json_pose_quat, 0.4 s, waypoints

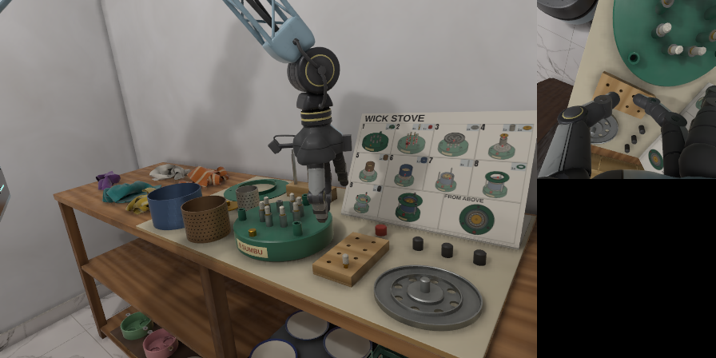R 729 -128 139, 2 2 -100, 76 65 3, 22, tips 0 -24 176, 30 125 157, 0 21 178, -30 125 157. Camera 293 -674 419, 47 83 -28, 85 -52 -12
{"arm": {"position": [0.729, -0.128, 0.139], "rotation": [0.004, 0.420, 0.907, 0.012], "gripper": 0.022, "thumb": [0.000, -0.024, 0.176], "index": [0.030, 0.125, 0.157], "middle": [0.000, 0.021, 0.178], "ring": [-0.030, 0.125, 0.157]}}

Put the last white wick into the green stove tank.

{"arm": {"position": [0.712, -0.204, 0.102], "rotation": [0.001, 0.422, 0.907, -0.001], "middle": [0.000, 0.022, 0.178]}}
